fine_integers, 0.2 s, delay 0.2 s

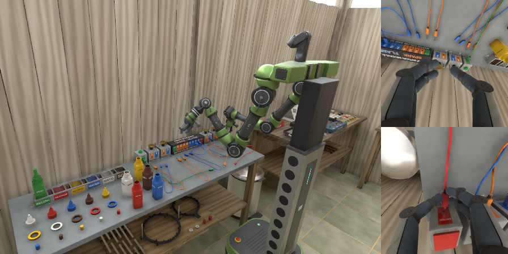R 614 -134 49, 5 15 -99, -13 98 14, 6, tips 0 -11 143, 12 11 146, -12 13 146. L 481 461 271, 43 12 -90, -20 98 3, 22, tips 0 20 145, 12 -19 147, -12 -19 147. Base. Camera -673 1376 902, 71 -60 -38, -63 -78 5
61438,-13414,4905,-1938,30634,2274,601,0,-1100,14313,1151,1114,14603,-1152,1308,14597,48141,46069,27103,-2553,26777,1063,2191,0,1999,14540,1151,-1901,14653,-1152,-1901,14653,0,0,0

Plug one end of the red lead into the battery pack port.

62714,-13526,4960,-2185,31309,2316,0,0,340,13604,1151,-295,13995,-1152,-5,14011,48123,46066,27111,-2552,26775,1068,2221,0,2025,14547,1152,-1935,14663,-1152,-1935,14663,5,-6,-3
